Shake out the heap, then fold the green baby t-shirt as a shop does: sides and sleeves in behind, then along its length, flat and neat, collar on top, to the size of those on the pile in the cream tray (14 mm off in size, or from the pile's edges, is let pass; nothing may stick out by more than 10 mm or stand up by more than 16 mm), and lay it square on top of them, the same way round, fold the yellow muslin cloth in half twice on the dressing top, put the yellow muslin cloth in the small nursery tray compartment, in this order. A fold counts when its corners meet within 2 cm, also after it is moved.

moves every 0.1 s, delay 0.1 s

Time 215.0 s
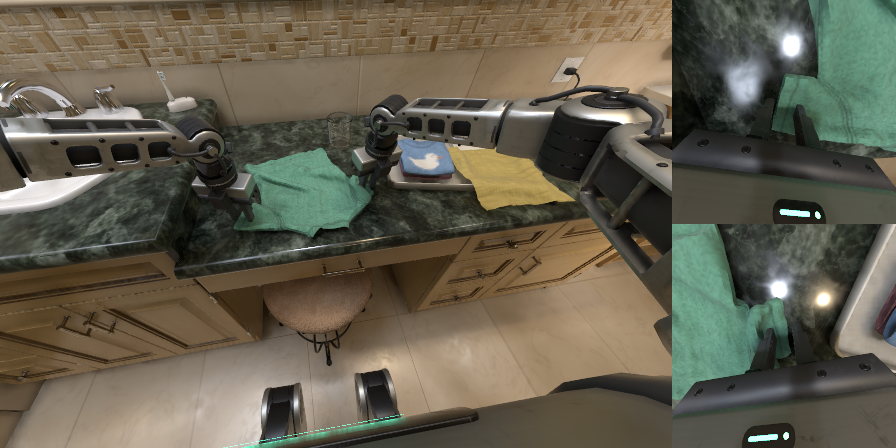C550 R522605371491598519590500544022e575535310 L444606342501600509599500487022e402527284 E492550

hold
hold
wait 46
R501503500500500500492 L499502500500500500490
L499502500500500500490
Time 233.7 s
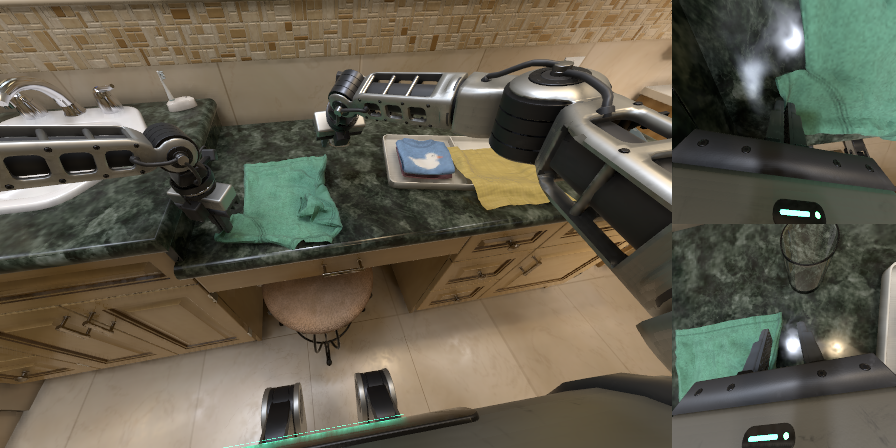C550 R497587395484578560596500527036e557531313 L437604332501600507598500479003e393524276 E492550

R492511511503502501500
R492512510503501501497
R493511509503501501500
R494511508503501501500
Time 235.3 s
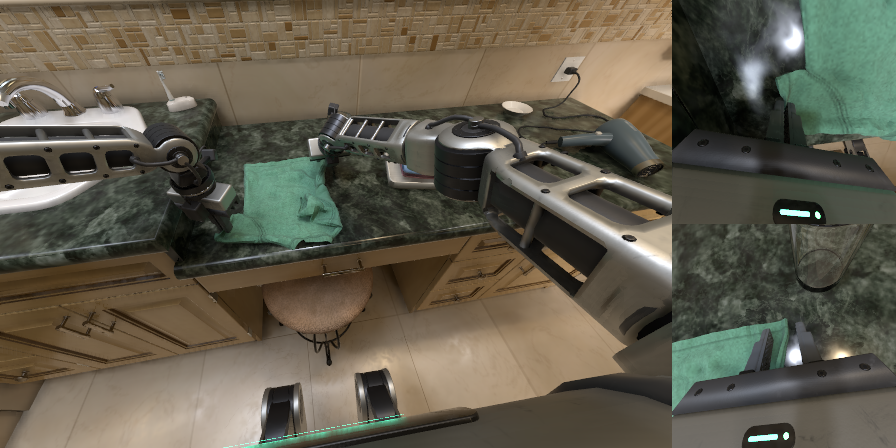C550 R492603401484573566597500523033e544543310 L437604332501600507598500479003e393524276 E492550

R500502500
R500501500
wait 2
R500501500500500500493
hold
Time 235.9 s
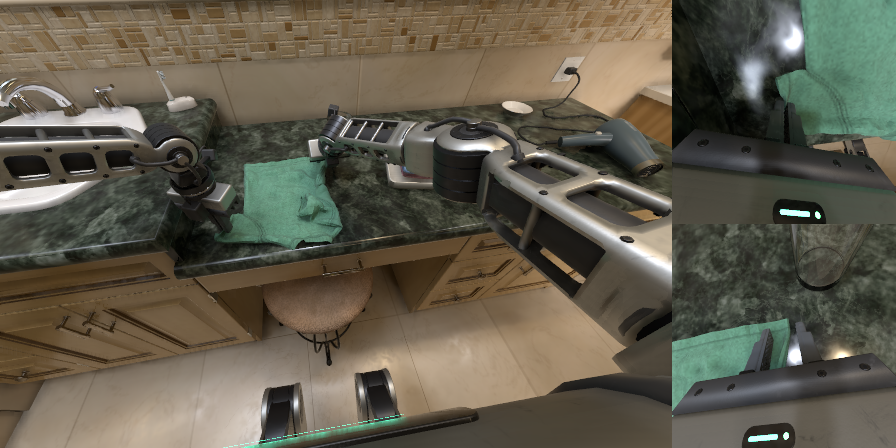C550 R492604402484573566597500523031e544543310 L437604332501600507598500479003e393524277 E492550

hold
hold
R500501500500500499493
hold
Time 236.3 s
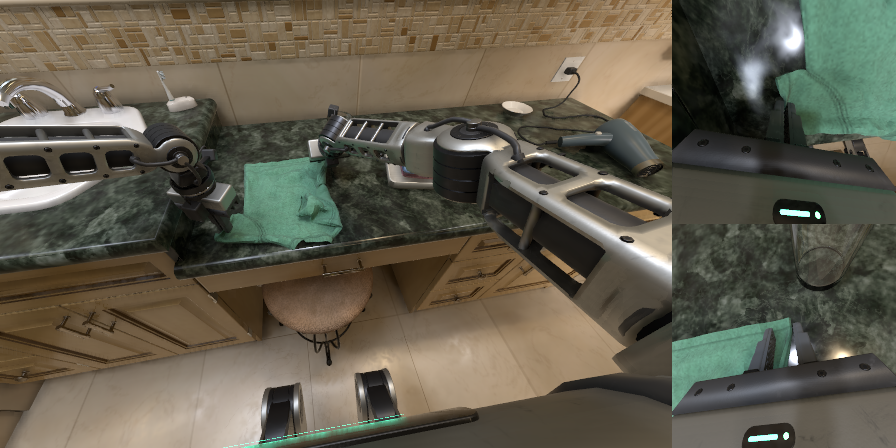C550 R492604402484573566597500524019e543543310 L437604332501600507598500479003e393524277 E492550

hold
hold
R501501500500500500490
R501501500500500500490
R501501500500501500504
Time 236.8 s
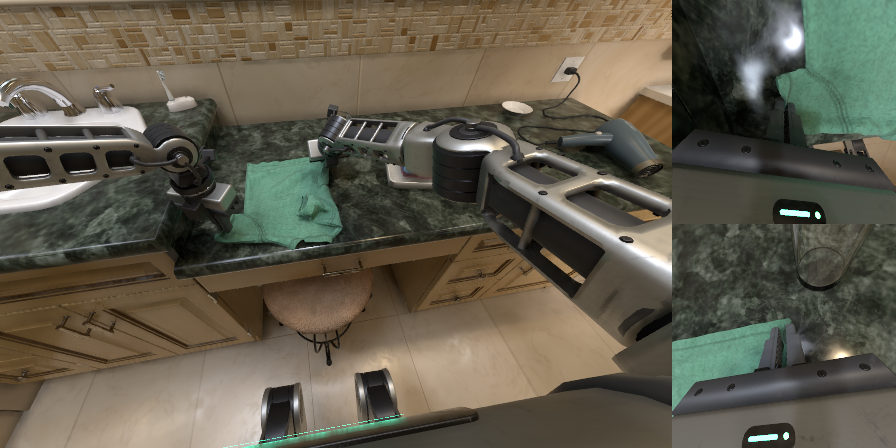C550 R492604402484573567597500524009e544543311 L437604332501600507598500479003e393524277 E492550

hold
hold
hold
R499501500499499500495
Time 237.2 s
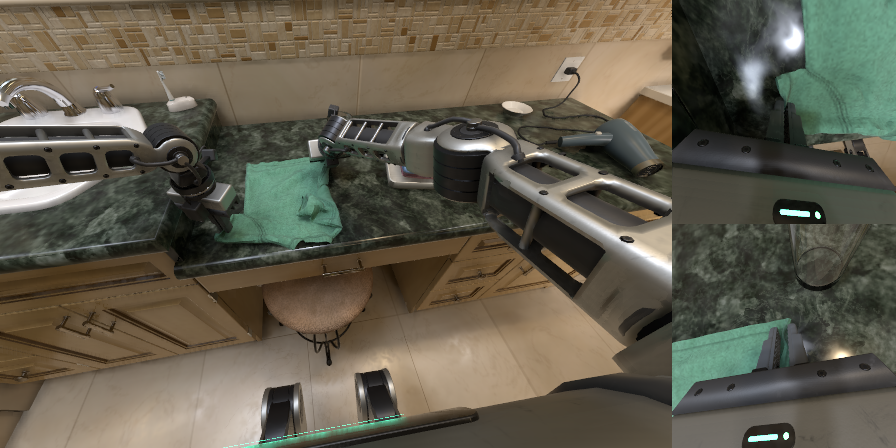C550 R492604402485573567597500523013e544543311 L437604332501600507598500479003e393524277 E492550

hold
R500501500500500500500
R500501500500500500503
R500501500500500500495
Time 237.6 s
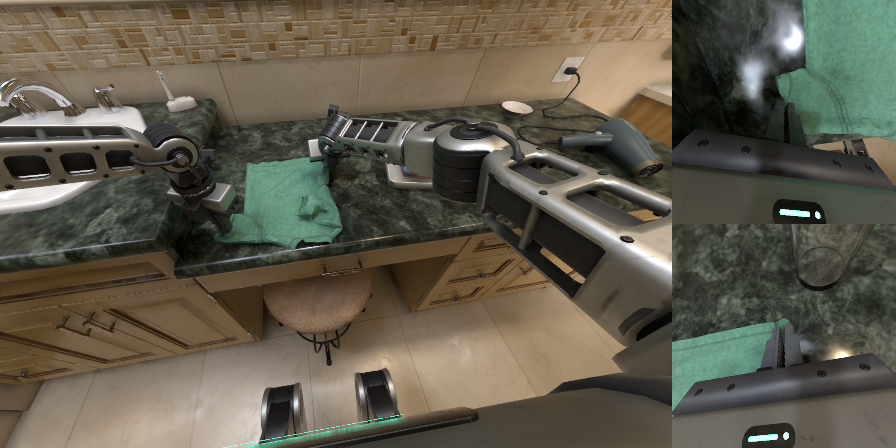C550 R492604402484573566597500523006e544543311 L437604332501600507598500479003e393524277 E492550

hold
hold
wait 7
R499498500
R499495500501499500500
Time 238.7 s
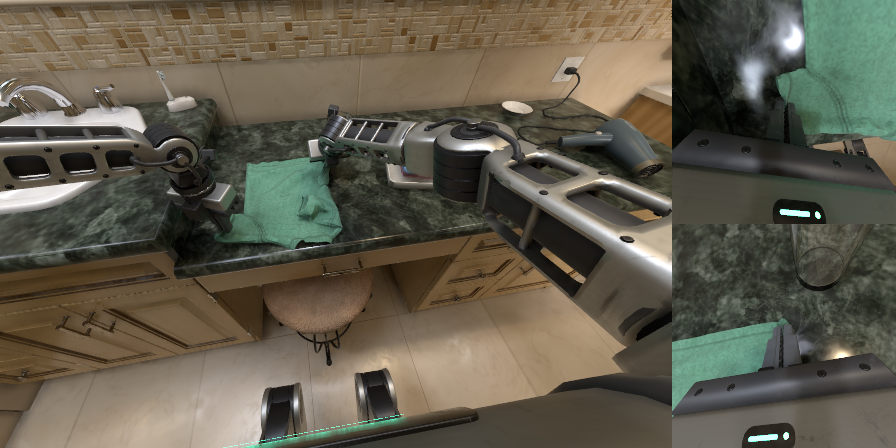C550 R492604401484573566597500523003e544543311 L437604332501600507598500479003e393524277 E492550

R498492501
R498491501502498500500
R496491500
R496491500502498501500
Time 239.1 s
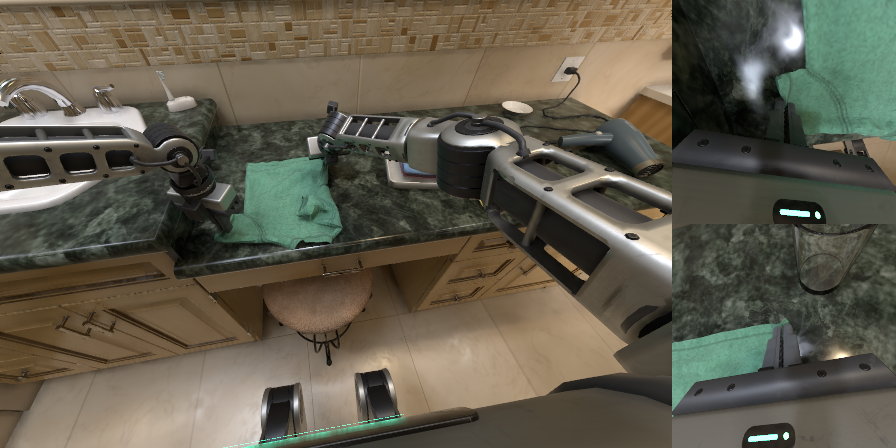C550 R491601401483572567597500525003e545541311 L437604332501600507598500479003e393524277 E492550

R493490499502498501500
R492491499502498501500
R489491498502498500500
R487491498502497501500e496493501
